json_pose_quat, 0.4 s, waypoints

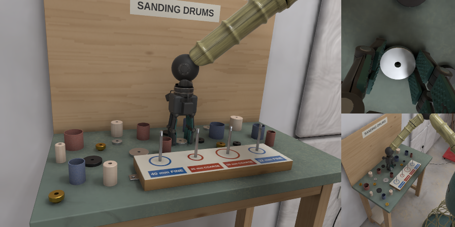R 737 -327 880, 0 1 -100, -40 -92 0, 44. Camera 198 245 1180, 69 -67 -27, -68 -73 5
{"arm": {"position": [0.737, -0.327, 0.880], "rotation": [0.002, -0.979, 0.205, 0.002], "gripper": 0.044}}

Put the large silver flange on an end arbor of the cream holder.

{"arm": {"position": [0.737, -0.326, 0.888], "gripper": 0.037}}
